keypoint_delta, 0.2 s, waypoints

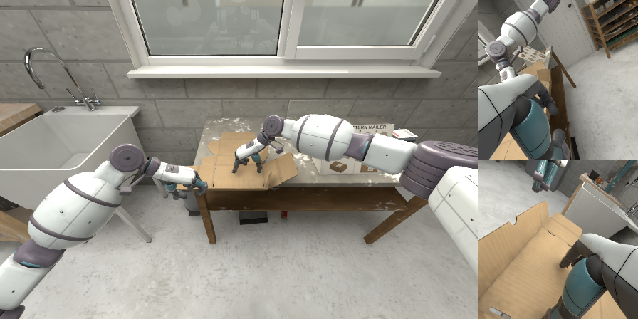R 31 571 543, 0 100 0, -100 0 -1, 70, tips 21 -6 153, 21 115 157, 8 54 93. L -176 525 368, 17 99 3, -97 17 -18, 18, tips 24 -30 133, 26 -84 135, 8 -54 92. Base. Head 0 43. Camera 1362, 0 68 73, 100 0 0

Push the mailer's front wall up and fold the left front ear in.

R499512501493500498513502498t501514502i501495501m500500497 L499502502498500498506498500t500500501i500497500m500500501 B500500500
